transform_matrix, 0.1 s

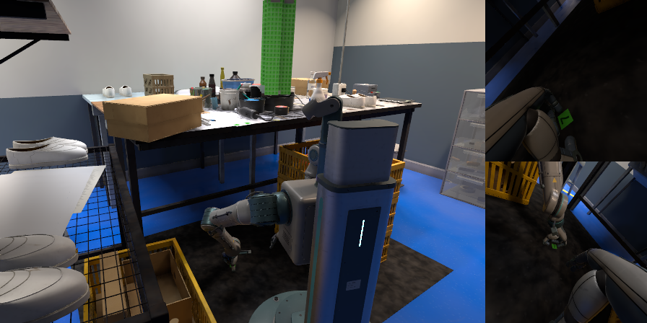R 422 -18 170, 1 1 -100, 71 70 1, 93, tips 15 -10 122, 24 103 119, 6 105 123, -8 32 78, -18 32 70. L 555 207 2, -5 1 -100, -99 9 5, 26, tips 16 -20 106, 15 -84 107, 7 -36 87, -9 -31 79, -18 -33 70. Camera -800 504 1083, 92 -23 -32, -24 -97 1
right matrix: -0.705 0.709 0.010 0.422 0.709 0.705 0.009 -0.018 0.000 0.013 -1.000 0.170; gripper: 0.093; thumb: 0.015 -0.010 0.122; index: 0.024 0.103 0.119; middle: 0.006 0.105 0.123; ring: -0.008 0.032 0.078; little: -0.018 0.032 0.070
left matrix: -0.095 -0.994 -0.048 0.555 -0.995 0.095 0.013 0.207 -0.008 0.049 -0.999 0.002; gripper: 0.026; thumb: 0.016 -0.020 0.106; index: 0.015 -0.084 0.107; middle: 0.007 -0.036 0.087; ring: -0.009 -0.031 0.079; little: -0.018 -0.033 0.070

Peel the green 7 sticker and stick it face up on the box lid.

right matrix: -0.705 0.709 0.008 0.422 0.709 0.705 0.008 -0.018 0.000 0.012 -1.000 0.169; ring: -0.009 0.031 0.077; little: -0.018 0.032 0.071
left matrix: -0.096 -0.993 -0.069 0.546 -0.995 0.095 0.018 0.209 -0.011 0.071 -0.997 -0.006; gripper: 0.023; index: 0.016 -0.077 0.107; middle: 0.007 -0.036 0.086; ring: -0.009 -0.031 0.078; little: -0.018 -0.033 0.071
